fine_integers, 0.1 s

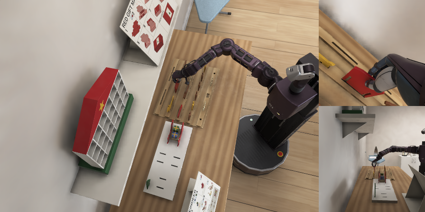R 460 -550 109, 0 0 -100, 66 -75 0, 2, tips 12 32 104, 18 47 105, 3 46 105, -10 58 103, -23 59 92. Base. Camera 953 283 1794, -16 -40 -90, -85 52 -8
46040,-55032,10922,-29381,-11012,40,151,1211,3226,10425,1849,4657,10510,268,4618,10511,-1041,5801,10256,-2329,5927,9153,0,0,0

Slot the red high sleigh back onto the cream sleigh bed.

47215,-53240,13362,-28723,-12613,50,6,1179,4500,9954,1819,4159,10324,330,4075,10239,-1044,5852,10259,-2315,5985,9177,10,-9,0
